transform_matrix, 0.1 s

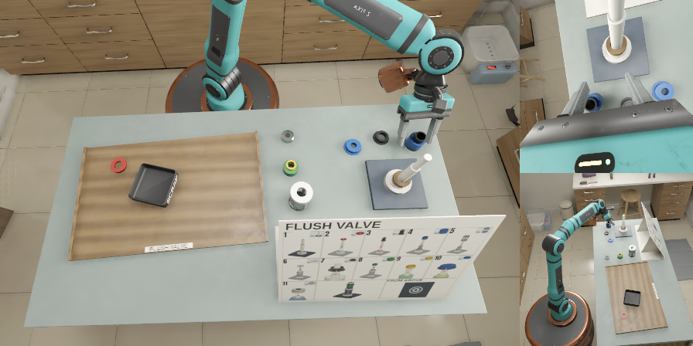R 814 173 985, 44 -29 -85, -54 -84 0, 66. Base. Camera 868 -363 1688, -31 20 -93, 60 80 -3
matrix: 0.713 -0.544 0.443 0.814 -0.462 -0.839 -0.286 0.173 0.527 0.000 -0.850 0.985; gripper: 0.066
base: 0.000 0.000 0.000

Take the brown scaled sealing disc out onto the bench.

matrix: 0.713 -0.546 0.440 0.828 -0.464 -0.838 -0.288 0.124 0.526 0.001 -0.851 0.973
